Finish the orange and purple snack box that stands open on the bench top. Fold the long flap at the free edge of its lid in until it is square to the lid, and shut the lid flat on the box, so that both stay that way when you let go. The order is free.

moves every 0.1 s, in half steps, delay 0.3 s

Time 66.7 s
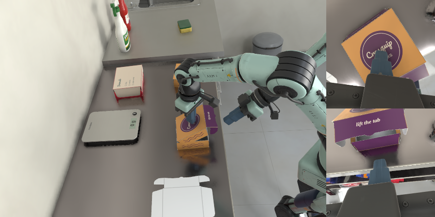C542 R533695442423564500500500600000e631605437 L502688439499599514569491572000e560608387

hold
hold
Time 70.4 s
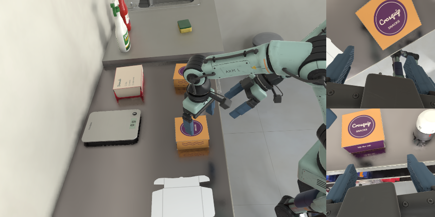C542 R537686452423564499499500600094e639599450 L509676425500599514570490571094e575599386

L500500500
hold
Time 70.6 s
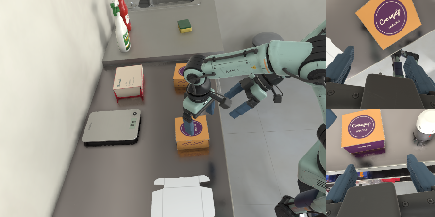C542 R537686452423564499499500600094e639599450 L509676425500599514570490571094e575599386

hold
hold
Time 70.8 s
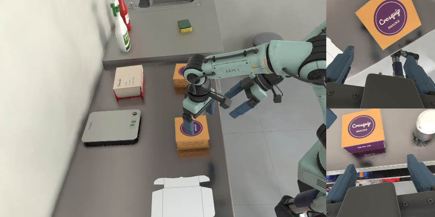C542 R537686452423564499499500600094e639599450 L509676425500599514570490571094e575599386

hold
hold
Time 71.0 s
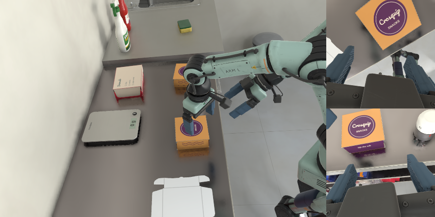C542 R537686452423564499499500600094e639599450 L509676425500599514570490571094e575599386

done
